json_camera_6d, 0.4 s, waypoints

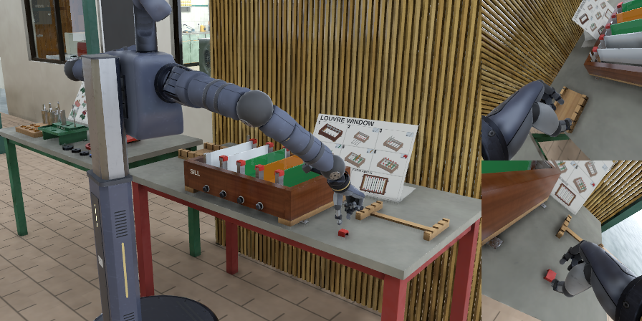R 325 180 1584, 1 96 29, 68 -22 70, 22, tips 15 21 124, 15 73 125, 7 44 74, -10 41 65, -21 39 59. L -288 -290 2225, 1 96 28, -97 8 -24, 20, tips 15 -22 124, 15 -72 126, 6 -44 74, -10 -40 66, -22 -40 59. Base. Camera 683, -1 -96 -28
{"right": {"position": [0.325, 0.180, 1.584], "rotation": [-0.736, -0.185, 0.652, 0.677, -0.219, 0.703], "gripper": 0.022, "thumb": [0.015, 0.021, 0.124], "index": [0.015, 0.073, 0.125], "middle": [0.007, 0.044, 0.074], "ring": [-0.010, 0.041, 0.065], "little": [-0.021, 0.039, 0.059]}, "left": {"position": [-0.288, -0.290, 2.225], "rotation": [0.250, 0.265, -0.931, -0.968, 0.082, -0.237], "gripper": 0.020, "thumb": [0.015, -0.022, 0.124], "index": [0.015, -0.072, 0.126], "middle": [0.006, -0.044, 0.074], "ring": [-0.010, -0.040, 0.066], "little": [-0.022, -0.040, 0.059]}, "base": [0.000, 0.000, 0.000]}

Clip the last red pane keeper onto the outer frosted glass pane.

{"right": {"position": [0.326, 0.180, 1.584], "rotation": [-0.736, -0.185, 0.652, 0.677, -0.219, 0.703], "gripper": 0.022, "thumb": [0.015, 0.021, 0.124], "index": [0.015, 0.073, 0.125], "middle": [0.007, 0.043, 0.073], "ring": [-0.010, 0.041, 0.066], "little": [-0.021, 0.039, 0.060]}, "left": {"position": [-0.294, -0.285, 2.234], "rotation": [0.272, 0.271, -0.923, -0.962, 0.090, -0.257], "gripper": 0.020, "thumb": [0.015, -0.022, 0.124], "index": [0.015, -0.071, 0.126], "middle": [0.006, -0.043, 0.074], "ring": [-0.010, -0.040, 0.066], "little": [-0.022, -0.040, 0.059]}, "base": [0.000, 0.000, 0.000]}
